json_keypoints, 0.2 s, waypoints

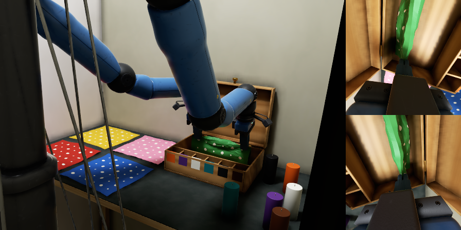R 666 -233 112, 25 -1 -97, 97 0 25, 2. L 666 -32 111, 25 0 -97, -97 0 -25, 2. Base. Camera -409 -519 527, 84 48 -27, 51 -86 4
{"right": {"points": [635.8, -232.2, 227.9, 655.4, -232.9, 109.0, 677.0, -232.9, 114.7]}, "left": {"points": [636.5, -31.3, 227.4, 655.2, -31.6, 108.3, 676.9, -31.6, 113.8]}, "base": [0.0, 0.0, 0.000]}

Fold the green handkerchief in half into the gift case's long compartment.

{"right": {"points": [628.1, -232.3, 217.6, 644.5, -232.3, 98.3, 664.3, -232.4, 102.7]}, "left": {"points": [628.5, -31.2, 217.7, 644.5, -31.1, 98.4, 664.0, -31.1, 102.7]}, "base": [0.2, 0.0, 0.000]}
